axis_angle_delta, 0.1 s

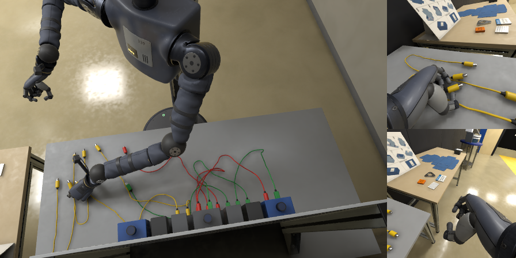R 446 -336 178, 33 34 -88, 72 -70 0, 16, tips 17 25 106, 17 69 108, 6 44 74, -10 40 66, -21 39 60. L 618 -16 -2, -3 -42 -90, -100 6 0, 12, tips 17 -28 106, 18 -66 108, 6 -43 74, -10 -40 66, -21 -39 60. Base. Camera 491 511 1108, -33 -24 -91, -60 80 1

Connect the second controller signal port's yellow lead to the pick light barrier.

right position: 0.0 0.0 -0.1; gripper: 1.7; thumb: 0.0 0.0 0.0; index: -0.1 0.0 0.0; middle: 0.0 0.0 0.1; ring: 0.0 0.0 0.1; little: 0.0 0.0 0.0
left position: 0.0 0.0 -0.2; rotation: 0.53 0.78 0.33 0.2; gripper: 1.2; thumb: 0.0 0.0 0.0; index: -0.1 0.0 0.0; middle: 0.0 0.0 0.0; ring: 0.0 0.0 0.0; little: 0.1 0.0 0.0
base: 0.0 0.0 0.0
